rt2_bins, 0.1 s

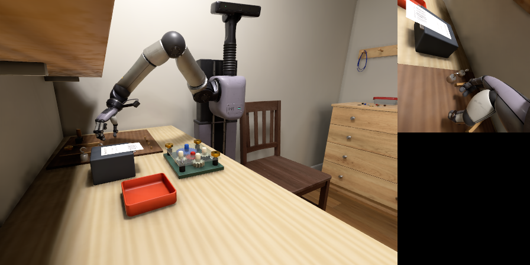R 153 -588 845, 0 1 -100, 66 -75 0, 41, tips 12 12 104, 20 66 105, 5 66 105, -8 34 55. Base. Camera 945 -478 1043, -92 32 -25, 33 95 0

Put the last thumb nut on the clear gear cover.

0 123 117 127 128 129 113 125 128 128 128 128 128 128 128 128 128 128 128 128 128 128 128
